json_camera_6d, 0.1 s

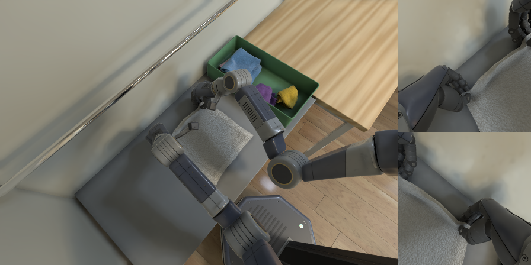R 8 -107 869, -3 47 88, -84 -49 23, 3, tips 16 41 122, 21 59 125, 4 59 124, -12 56 122, -27 58 109. L -119 27 814, 10 34 94, 61 72 -33, 2, tips 17 -41 122, 21 -58 125, 4 -58 125, -13 -54 122, -28 -56 109. Camera 775, -3 -40 -92
{"right": {"position": [0.008, -0.107, 0.869], "rotation": [-0.536, 0.737, -0.411, -0.843, -0.485, 0.231], "gripper": 0.003, "thumb": [0.016, 0.041, 0.122], "index": [0.021, 0.059, 0.125], "middle": [0.004, 0.059, 0.124], "ring": [-0.012, 0.056, 0.122], "little": [-0.027, 0.058, 0.109]}, "left": {"position": [-0.119, 0.027, 0.814], "rotation": [0.787, -0.604, 0.130, 0.609, 0.723, -0.328], "gripper": 0.002, "thumb": [0.017, -0.041, 0.122], "index": [0.021, -0.058, 0.125], "middle": [0.004, -0.058, 0.125], "ring": [-0.013, -0.054, 0.122], "little": [-0.028, -0.056, 0.109]}}

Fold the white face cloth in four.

{"right": {"position": [0.012, -0.109, 0.855], "rotation": [-0.536, 0.738, -0.411, -0.844, -0.490, 0.219], "gripper": 0.000, "thumb": [0.016, 0.051, 0.118], "index": [0.020, 0.051, 0.122], "middle": [0.004, 0.057, 0.124], "ring": [-0.012, 0.056, 0.122], "little": [-0.027, 0.058, 0.109]}, "left": {"position": [-0.114, 0.026, 0.800], "rotation": [0.787, -0.603, 0.129, 0.609, 0.726, -0.319], "gripper": 0.000, "thumb": [0.017, -0.052, 0.118], "index": [0.021, -0.049, 0.122], "middle": [0.005, -0.054, 0.123], "ring": [-0.013, -0.053, 0.122], "little": [-0.028, -0.056, 0.109]}}
